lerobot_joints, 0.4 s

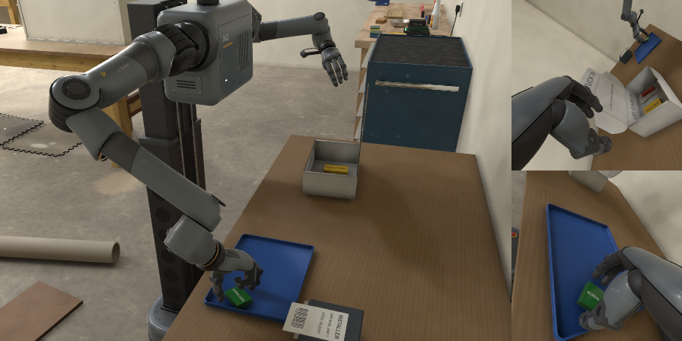R joints -36 79 -1 103 120 -43 -83, 316 -460 29, 1 2 -100, 57 82 2, 58, tips 17 9 124, 27 84 125, 6 84 125, -13 40 67. L joints -48 52 48 117 132 -75 -93, 325 435 254, 45 -28 -85, -27 86 -43, 42, tips 17 -17 124, 26 -75 125, 6 -76 125, -15 -76 121. Torso joints 727. Base. Camera 660 -1161 741, -34 82 -47, 93 37 -2
{"right_j1.pos": -35.6, "right_j2.pos": 78.8, "right_j3.pos": -0.6, "right_j4.pos": 102.9, "right_j5.pos": 120.4, "right_j6.pos": -42.6, "right_j7.pos": -82.9, "right_grip.pos": 60, "right_thumb_x.pos": 16.7, "right_thumb_y.pos": 9.4, "right_thumb_z.pos": 123.8, "right_index_x.pos": 26.9, "right_index_y.pos": 83.5, "right_index_z.pos": 124.6, "right_middle_x.pos": 5.6, "right_middle_y.pos": 83.5, "right_middle_z.pos": 125.0, "right_ring_x.pos": -13.1, "right_ring_y.pos": 40.2, "right_ring_z.pos": 66.6, "left_j1.pos": -47.9, "left_j2.pos": 52.5, "left_j3.pos": 47.9, "left_j4.pos": 117.3, "left_j5.pos": 132.4, "left_j6.pos": -75.0, "left_j7.pos": -93.1, "left_grip.pos": 43, "left_thumb_x.pos": 16.6, "left_thumb_y.pos": -17.4, "left_thumb_z.pos": 123.5, "left_index_x.pos": 26.1, "left_index_y.pos": -75.3, "left_index_z.pos": 124.8, "left_middle_x.pos": 5.6, "left_middle_y.pos": -75.9, "left_middle_z.pos": 124.6, "left_ring_x.pos": -15.2, "left_ring_y.pos": -76.2, "left_ring_z.pos": 120.5, "t1.pos": 726.9, "forward.pos": 0.0, "left.pos": 0.0, "turn_left.pos": 0.0}

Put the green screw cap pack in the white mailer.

{"right_j1.pos": -32.5, "right_j2.pos": 76.8, "right_j3.pos": -3.5, "right_j4.pos": 100.6, "right_j5.pos": 119.4, "right_j6.pos": -43.3, "right_j7.pos": -84.1, "right_grip.pos": 60, "right_thumb_x.pos": 16.6, "right_thumb_y.pos": 9.2, "right_thumb_z.pos": 123.9, "right_index_x.pos": 27.2, "right_index_y.pos": 83.7, "right_index_z.pos": 124.6, "right_middle_x.pos": 5.6, "right_middle_y.pos": 83.5, "right_middle_z.pos": 125.0, "right_ring_x.pos": -13.3, "right_ring_y.pos": 40.1, "right_ring_z.pos": 66.1, "left_j1.pos": -47.9, "left_j2.pos": 52.6, "left_j3.pos": 47.9, "left_j4.pos": 117.6, "left_j5.pos": 132.3, "left_j6.pos": -74.8, "left_j7.pos": -92.8, "left_grip.pos": 44, "left_thumb_x.pos": 16.7, "left_thumb_y.pos": -17.0, "left_thumb_z.pos": 123.5, "left_index_x.pos": 26.2, "left_index_y.pos": -75.8, "left_index_z.pos": 124.8, "left_middle_x.pos": 5.6, "left_middle_y.pos": -75.5, "left_middle_z.pos": 125.0, "left_ring_x.pos": -15.2, "left_ring_y.pos": -75.6, "left_ring_z.pos": 120.9, "t1.pos": 727.1, "forward.pos": 0.0, "left.pos": 0.0, "turn_left.pos": 0.0}
